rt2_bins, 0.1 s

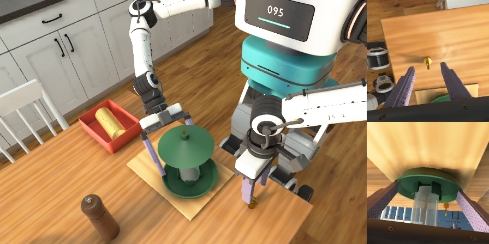R 506 -25 798, 15 70 -70, -98 20 -1, 128. L 455 199 838, 0 0 -100, 100 8 0, 56. Base. Camera 787 379 1450, -43 -57 -70, -74 67 -9

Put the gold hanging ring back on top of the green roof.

0 128 128 128 128 128 128 0 128 128 122 128 128 128 188 128 128 128
